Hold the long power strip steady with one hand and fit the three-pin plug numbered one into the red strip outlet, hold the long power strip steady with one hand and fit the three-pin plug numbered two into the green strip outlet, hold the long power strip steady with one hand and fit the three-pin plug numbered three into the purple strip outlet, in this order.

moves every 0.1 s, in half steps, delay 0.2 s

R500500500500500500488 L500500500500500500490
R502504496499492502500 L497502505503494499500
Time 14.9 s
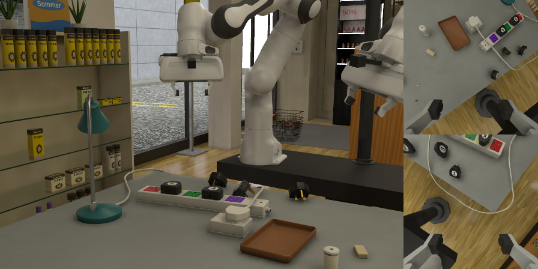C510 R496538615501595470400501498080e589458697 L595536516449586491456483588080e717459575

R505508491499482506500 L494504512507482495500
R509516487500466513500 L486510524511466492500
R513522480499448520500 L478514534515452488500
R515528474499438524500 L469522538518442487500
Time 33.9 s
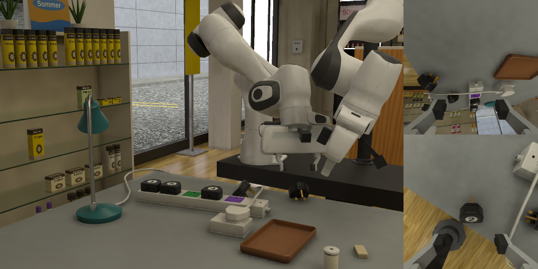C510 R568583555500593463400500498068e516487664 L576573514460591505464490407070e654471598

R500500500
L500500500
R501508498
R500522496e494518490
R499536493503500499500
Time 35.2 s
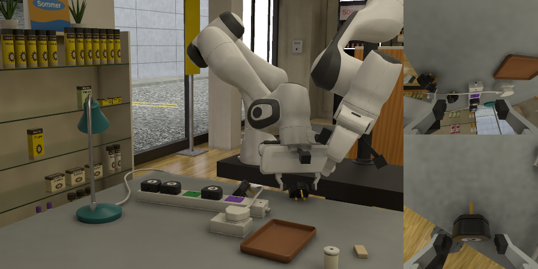C510 R568596553501594465400500498068e515495658 L576573514460591505465490407070e654471598

R500500500500500500460
R500500500500500500460
R500500500500500500460
R500502500500500500460
R500500500500500500490
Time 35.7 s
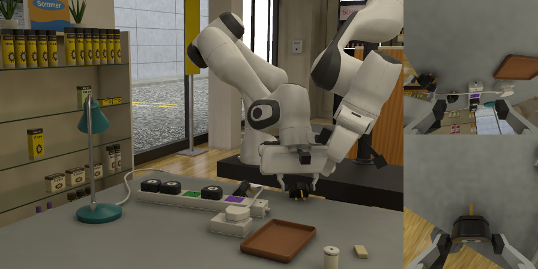C510 R568597552501593465400500498050e515495658 L576573514460591505465490407070e654471598

R500500500500500500490
R500500500500500500490
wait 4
R496480500499506497500
R490458497500514496500
R477444493498534490500e494472524
R464446491499552484500
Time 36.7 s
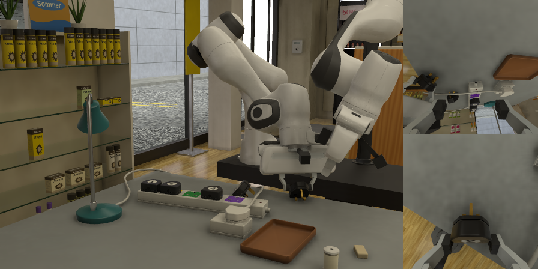C510 R568595552501593464400501500049e516494659 L576573514460591505465490407070e654471598

R454454490499562479500
R454466488497562479500
R454474488497562479500
R453478487497564479500 L497500501
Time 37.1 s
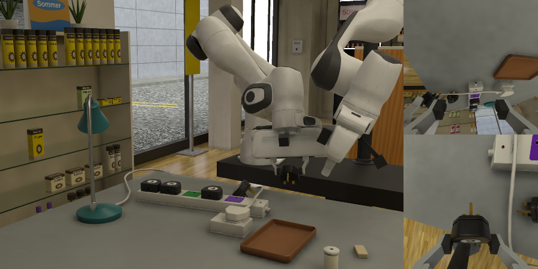C510 R561584551499593463407513536049e515488664 L576573514460591505465490407070e654471598

R455482486497562480500 L483502503502502501500
R454486488495562479500e498494508 L464506504504502502500
R453486487495562479500 L439512509507502504500
R452488489496562478500 L419514510511502505500
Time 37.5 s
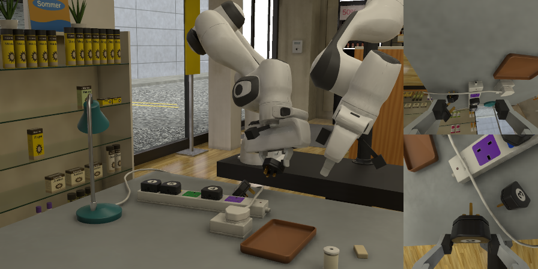C510 R550579548496593463439527574049e516485666 L574573514459591506464490407070e653472597

R457490487494562477500 L409520512511502505500e455550486
R453492487493562478500 L409524512510502507500e455554486
R454492488493562478500 L417528514510502507500
R454492488493562478500 L431528508508500506500
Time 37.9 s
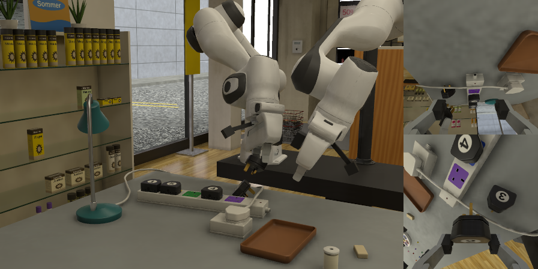C510 R540576545494592461487538592049e516484668 L558576517457589513463496407070e645481595

R453492487493562478500 L452524507504500504500
R453492487491562478500 L471518503
R454494490491562478500e498502499 L487508500501500503500
R452494489491562478500
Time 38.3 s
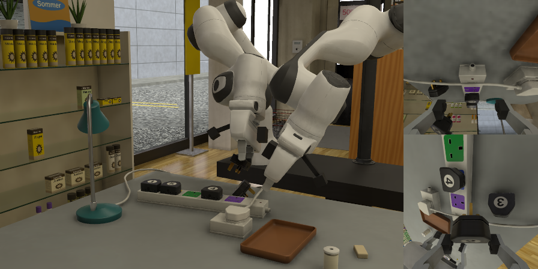C510 R530574543490591460538540583049e517483667 L543583520455587519462500407070e638491591

R450498488490562475500
R451498486489562477500
R450500488489562477500
R449498485489560477500
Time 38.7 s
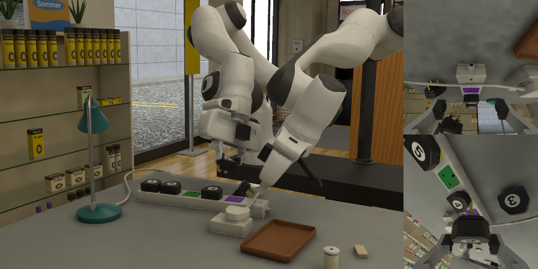C510 R519573540488590459579534551049e517483667 L541584520454587519462500407070e637493591

R446502486488560476500
R446506486488560476500e494516490
R446508486488556478500e492518489
R450510488489550481500
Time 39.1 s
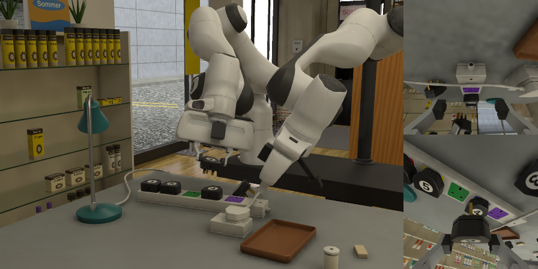C510 R507573537485590458598518504049e517485665 L541583520454587519462500407070e637493591

R466510492491536487500
R478508495496520491500
R490504497499508497500
R496500498500502500500
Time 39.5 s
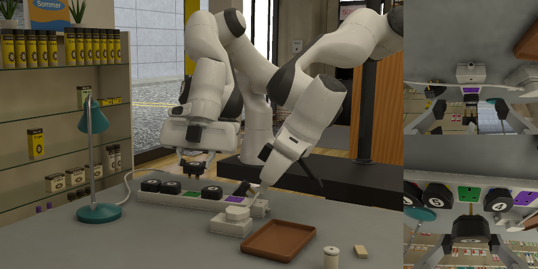C510 R497575535482589457594503466049e516488663 L541583520454587519462500407070e637493591

hold
hold
R500504500 L497514501
R502510501 L495528502
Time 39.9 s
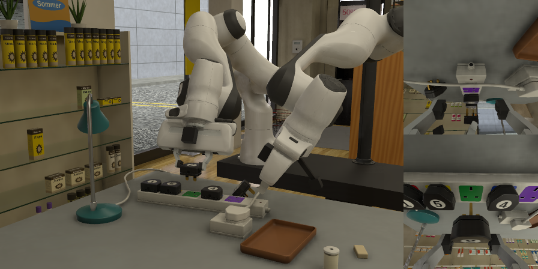C510 R496576534482589457593501463049e516489662 L541584520454587519462500407070e637493591

R500516500 L491542504
R500518500 L489542504
R500518500 L489540504
R500516500 L492530503
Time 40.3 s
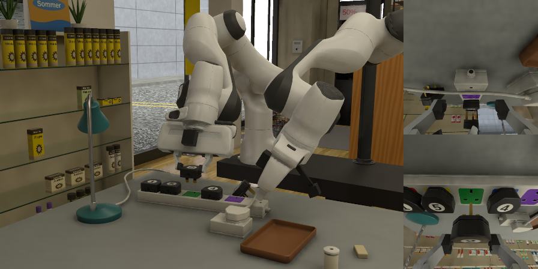C510 R496578534482589457593501463049e516490662 L540589520454587519462500407070e636496590

R500508500500502500500 L495518502499500502500
R500504500 L498512499e494510504
L500506500
hold
